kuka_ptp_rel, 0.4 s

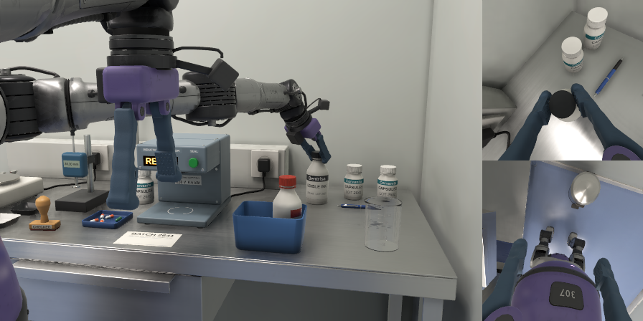R joints 103 1 -78 92 -76 101 -86, 370 70 232, 0 0 -100, 0 -100 0, 100. L joints 93 30 95 47 103 52 148, 506 848 131, 39 49 -78, 78 -63 0, 28. Torso joints 258. Camera 573 -367 344, -22 96 -19, 97 23 -1

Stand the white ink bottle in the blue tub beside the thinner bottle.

R: PTP_REL {A1 -0.01, A2 0.13, A3 0.04, A4 0.20, A5 0.01, A6 -0.02, A7 0.07}
L: PTP_REL {A1 1.18, A2 -0.83, A3 -0.53, A4 1.56, A5 -0.17, A6 0.80, A7 -0.93}
L: GRIP(19.1)
